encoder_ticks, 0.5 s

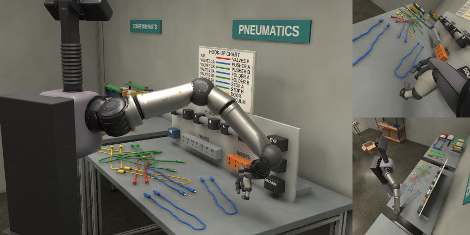R joints 119 44 -55 74 -120 84 40, 281 -505 925, -15 15 -98, 73 69 0, 17, tips 14 18 90, 14 59 91, 5 36 62, -8 34 56. Torso joints 824. Base. Camera -916 -951 1488, 84 49 -23, 50 -86 1
3407,2553,1423,2894,684,3008,2508,17,14,18,90,14,59,91,5,36,62,-8,34,56,824,0,0,2048

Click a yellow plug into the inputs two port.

3361,2575,1487,2871,707,2961,2527,15,14,20,90,14,58,92,5,37,62,-8,34,55,824,0,0,2048
